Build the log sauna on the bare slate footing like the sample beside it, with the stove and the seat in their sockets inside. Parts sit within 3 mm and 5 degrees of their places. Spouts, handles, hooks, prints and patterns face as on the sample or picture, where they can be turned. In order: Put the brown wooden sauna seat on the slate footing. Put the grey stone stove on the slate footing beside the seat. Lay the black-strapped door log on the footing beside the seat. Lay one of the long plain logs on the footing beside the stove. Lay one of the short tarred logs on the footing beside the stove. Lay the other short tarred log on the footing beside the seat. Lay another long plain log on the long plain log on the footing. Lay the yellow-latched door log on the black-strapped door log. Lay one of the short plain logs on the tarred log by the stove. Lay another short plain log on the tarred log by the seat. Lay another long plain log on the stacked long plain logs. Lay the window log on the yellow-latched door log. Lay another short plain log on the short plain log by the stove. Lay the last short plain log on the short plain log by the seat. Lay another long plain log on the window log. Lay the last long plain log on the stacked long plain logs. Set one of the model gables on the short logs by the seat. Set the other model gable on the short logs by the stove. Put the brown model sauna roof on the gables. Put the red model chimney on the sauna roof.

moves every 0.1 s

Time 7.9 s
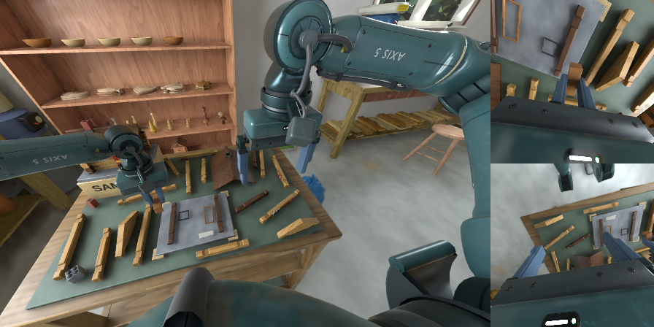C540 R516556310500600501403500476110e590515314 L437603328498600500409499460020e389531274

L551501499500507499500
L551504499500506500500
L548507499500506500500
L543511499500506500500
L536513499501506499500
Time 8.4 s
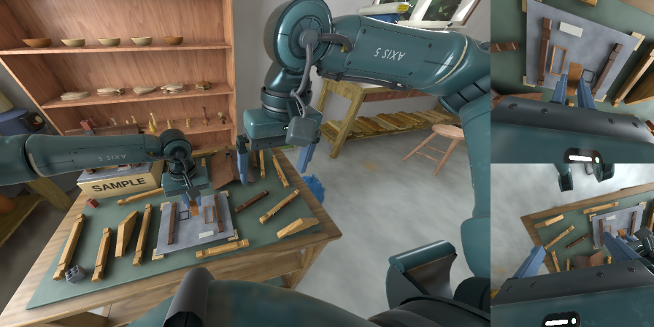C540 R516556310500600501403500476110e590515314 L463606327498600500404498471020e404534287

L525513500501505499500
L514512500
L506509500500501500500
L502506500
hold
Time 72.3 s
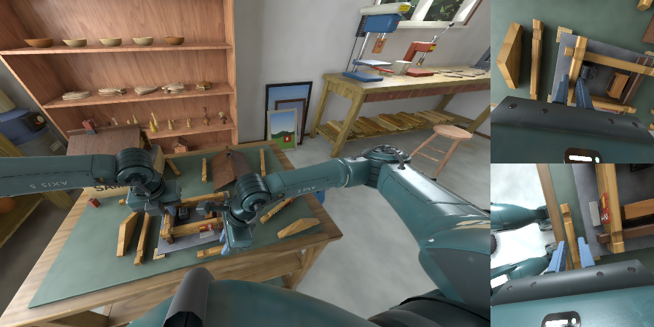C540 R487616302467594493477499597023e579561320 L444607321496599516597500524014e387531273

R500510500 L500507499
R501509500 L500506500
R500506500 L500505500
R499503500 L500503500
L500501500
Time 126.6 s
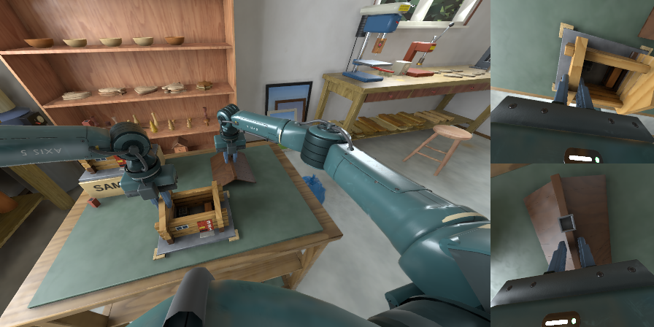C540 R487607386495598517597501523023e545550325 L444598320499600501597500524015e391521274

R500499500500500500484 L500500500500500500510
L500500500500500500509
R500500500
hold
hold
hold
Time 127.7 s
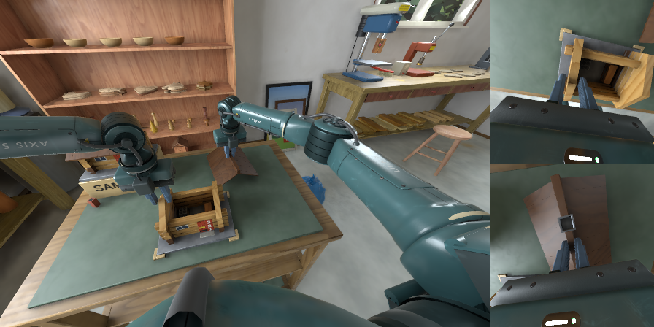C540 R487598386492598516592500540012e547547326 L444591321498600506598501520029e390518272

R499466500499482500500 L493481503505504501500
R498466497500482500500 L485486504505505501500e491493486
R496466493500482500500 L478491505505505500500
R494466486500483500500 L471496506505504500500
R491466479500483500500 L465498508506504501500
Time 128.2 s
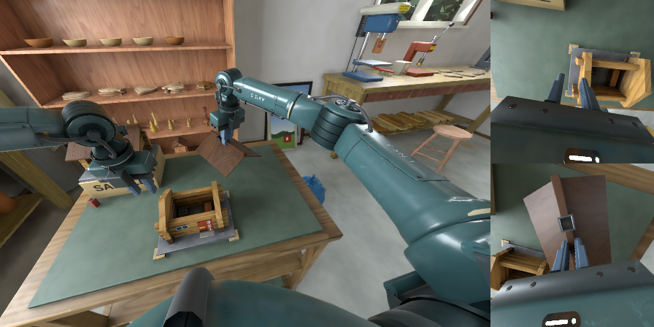C540 R485580381487598513573500569012e548538326 L432585324498599516599500511030e384516263

R489472472500482500500 L462499508506505501500
R487478468499482500500 L461499509505505501500
R486486466499482500500 L460500509505505501500
R486492466500482501500 L460500509506505500500
R487497466500483501500 L460501509506504500500e489508479
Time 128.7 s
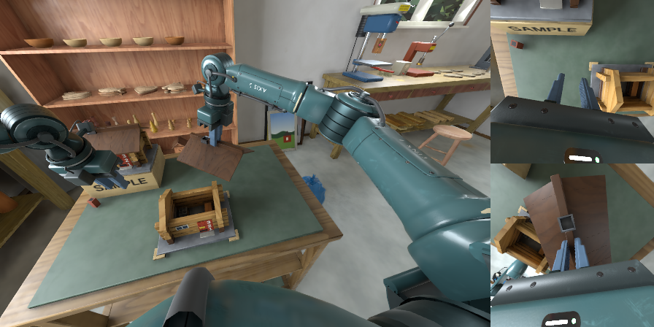C540 R478571363483598508545500590012e552535326 L411585329499596527600500502030e375522251

R487499466499483500500 L460502509505504500500e491507481
R486500466499482500500 L460506509505505501500e492509483
R486500465500482500500 L459511509506505501500e493512486
R486500465500482500500 L460515509506504500500e494513488
R486500465499482500500 L461519508506504499500e495513490
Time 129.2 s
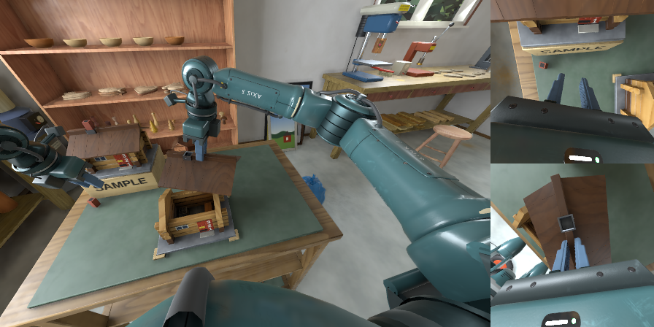C540 R470571344482598502512500599012e551536326 L388591334502593537600500493030e371527242

R487501466499482500500 L462523508505504500500
R488503467500483500500 L463525508505504500500
R489508470500484500500 L469525507505504500500
R491512475499484500500 L475524505505504500500
R494514483499488500500 L483520504504503500500
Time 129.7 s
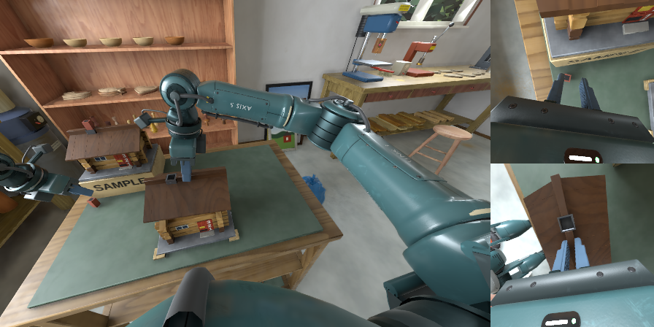C540 R464575328483598496480501598012e547538326 L371604337506589544599500485030e370535241

R496514490500493500500 L490516503503502500500
R498512496 L496511502
R500507499 L499507500
hold
R500500500
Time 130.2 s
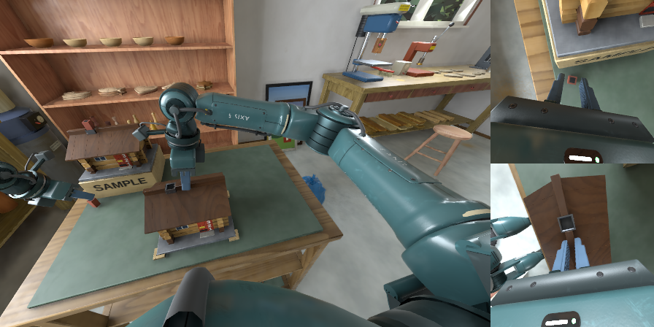C540 R463580326483598495476501597012e546541326 L370609338507589546599501484030e370537242

L500500500
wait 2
R501502500 L501503500499499499500
R501505500 L501507500
R500508500 L501511500
R500509500 L501513500
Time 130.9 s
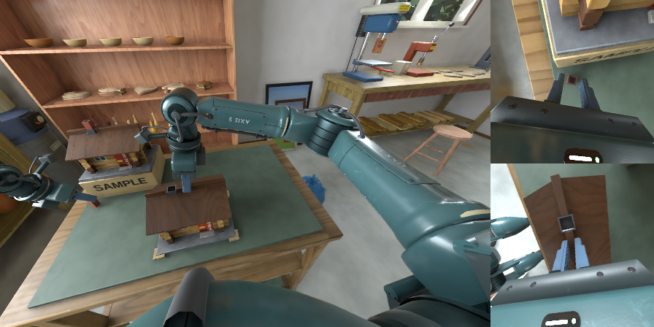C540 R463583326483598495476501597012e546542326 L370612338507589545599500485030e370538243

R500509500 L500512500
R500508500 L500510500
R500506500 L500507500
R500504500 L500504500
L500501500
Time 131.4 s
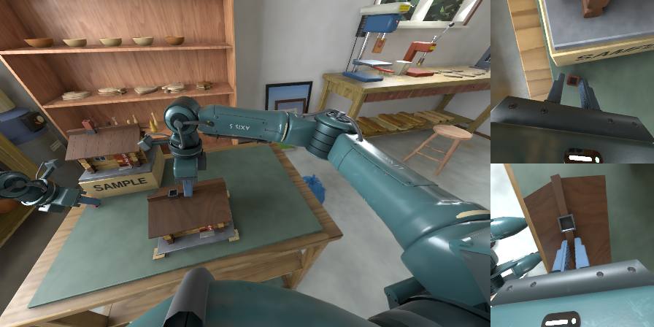C540 R463586326483598495476501597012e546544326 L370616338507589545599500485030e370540244

hold
R500500500500500500510 L500500500500500500482
R500500500500500500508
hold
hold
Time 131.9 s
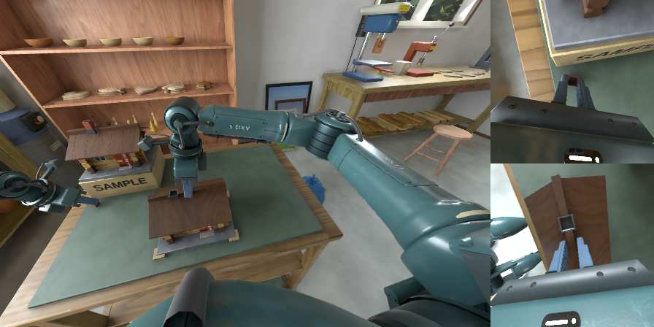C540 R463586326483598495476501597020e546544326 L370616338507589545599500485016e370540244

hold
hold
L500500500500500500495
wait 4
R500498500500501500500 L500497500
R500496500501503499500 L501492499500499500500
R501494501501505499500 L506485498500498500500
R503493502500507498500 L514479497500498500500
R505490505500509498500 L523473496500497500500e499484493
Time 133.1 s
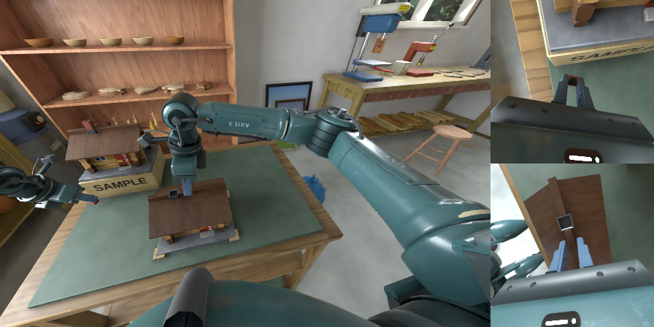C540 R464584327485599497484500599020e546542326 L373610337506589546599500487016e370538242

R507489506501510498500 L530470495500495500500e499483492
R511489509501511497500 L536469494500495500500
R514490512500512497500 L540469493500495499500
R517493515500512497500 L541470492500495499500
R519495516500512497500 L541469492500495500500
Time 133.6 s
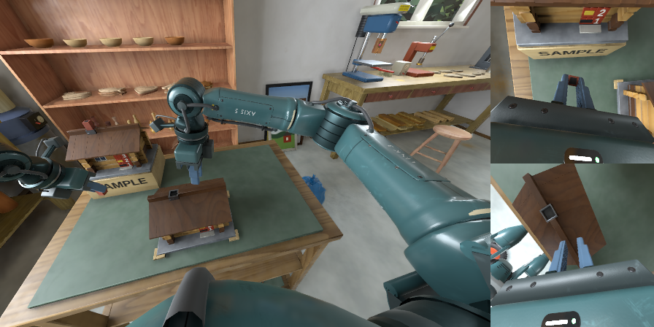C540 R469579331489599500503500600020e550538326 L391595334502588547600500496016e370530238

R520497517500511497500 L541469493499495500500
R521499518500511497500 L540471493499495500500
R522500518499512497500 L540475493500494500500e507482513
R521500517499512497500 L541479493500494499500e509481516
R519500516500511497500 L541486493500495499500e510483518
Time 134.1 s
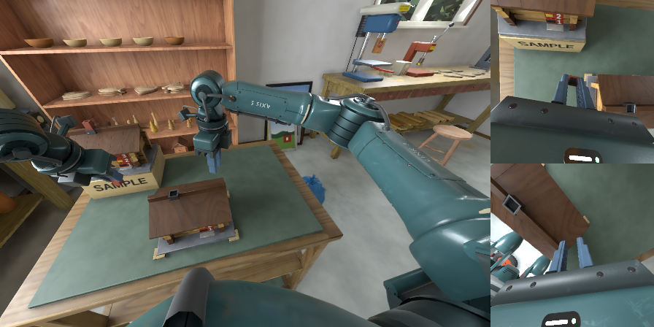C540 R482578342495600501527500596020e557537327 L415578329496588547600500508016e373522245

R517500514500510497500 L541493492500495500500
R514500511499509498500 L541497492500495500500
R511500509499508498500 L541499493500495499500
R508500507500506498500 L540501493500495499500
R505500504500504499500 L539501493500495500500
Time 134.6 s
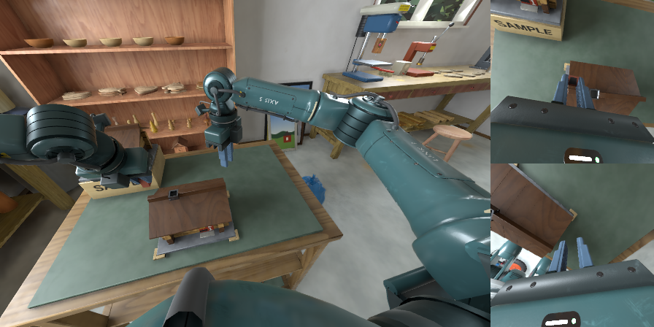C540 R489577347499600501543500590020e560537326 L438576325492588546599500517016e382515259

R503500502 L535501493499495500500e524487527
L529502494499495500500
L519504496500496500500
L511505498
L505504499
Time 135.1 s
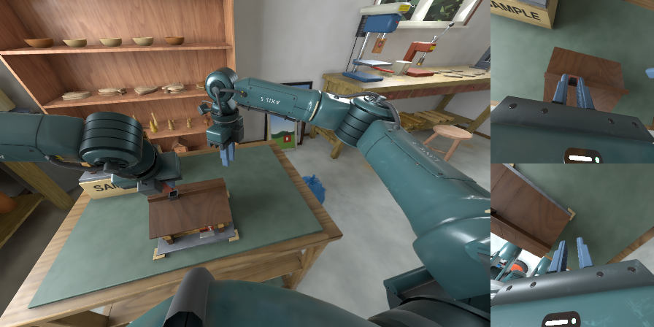C540 R490578348499600501544500590020e561537326 L451578323488588545597501525016e392511270

hold
L500501500
hold
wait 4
L501501501
L501502501
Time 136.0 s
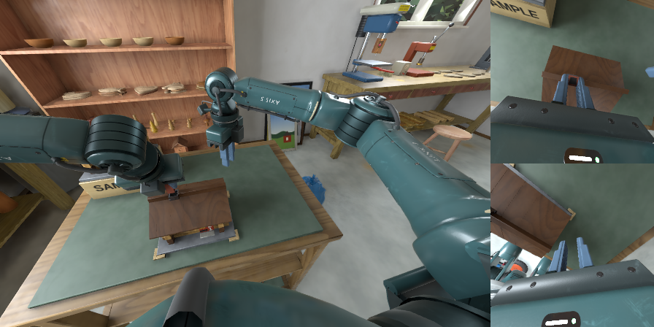C540 R490578348499600501544500590020e561537326 L452579323488588545597500524016e392511270

L501504501
L501506500
L500507500
L500506500
L500505500500500499500
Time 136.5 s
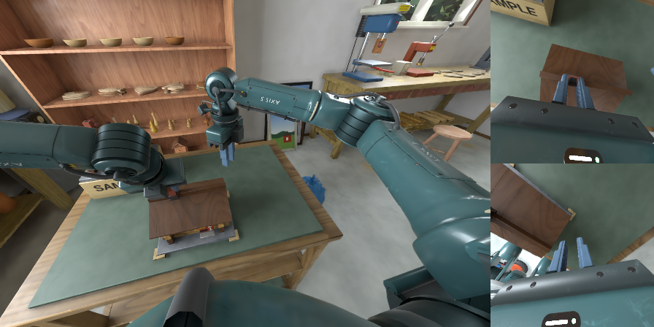C540 R490578348499600501544500590020e561537326 L452582323488588545597500524016e392513272

L500505500
L500503500500500500510
L500501500500500500509
hold
hold
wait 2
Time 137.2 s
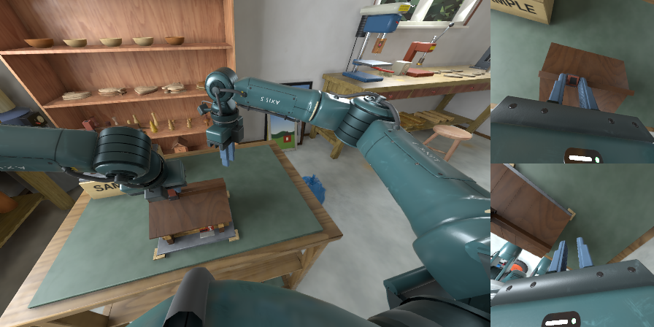C540 R490578348499600501544500590020e561537326 L452583323489588545597500524025e392513272

R503497500 L500496500
R508493500 L499490500
R516486500 L496482498
R523480500 L491475495e493487484
R529478500e525484495 L482471490
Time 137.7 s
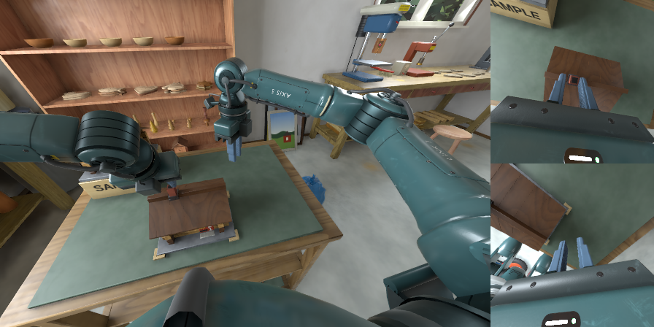C540 R497572348499600501544500590020e567534326 L450575322489588545597500524025e390510267

R534480500500500500540e531482492 L473472485500500501540
R536485500500500500540 L464479480500500501540
R535491500500500500540 L459487478499500500540
R531496500500500499540 L463494480499499500536
R526499500500500499540 L469499484
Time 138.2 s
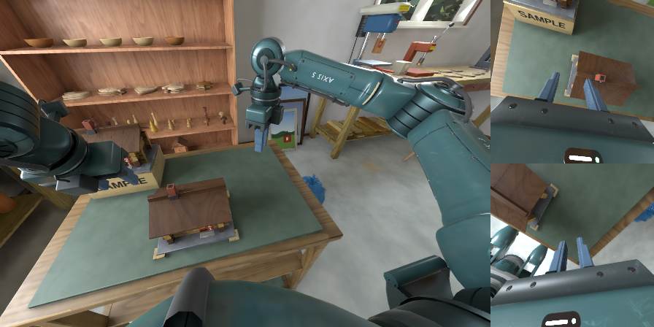C540 R515565348499600501544499590024e583530321 L432565312489589545597500525052e376513246

R518500501499500500540 L478500489
R511500501499500500537 L487500493
R505500500 L494501497
hold
hold
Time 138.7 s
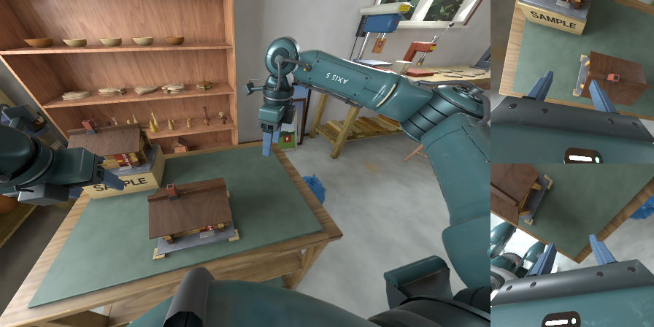C540 R521565348499600500544500590069e588530319 L425565308488589545597500525070e372517238

hold
hold
hold
hold
hold
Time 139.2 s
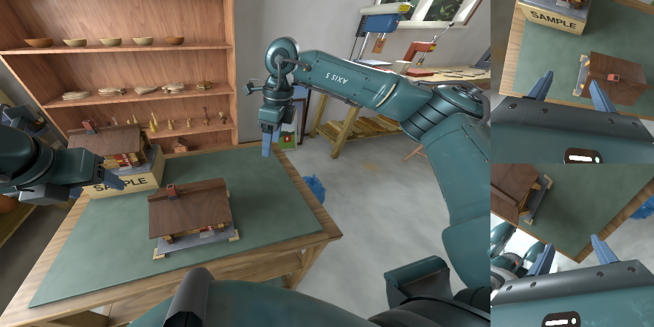C540 R521565348499600500544500590070e588530319 L425565308488589545597500525070e373517238

hold
hold
hold
hold
hold
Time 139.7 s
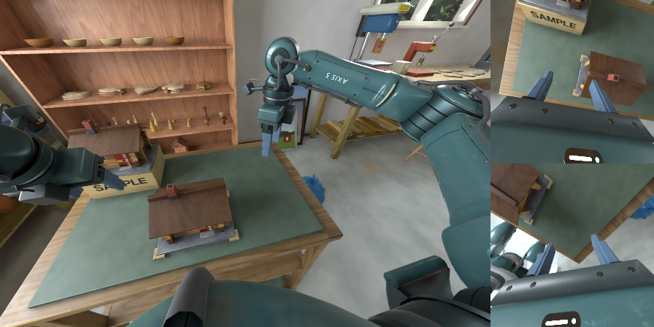C540 R521565348499600500544500590070e588530319 L425565308488589545597500525070e373517238

done
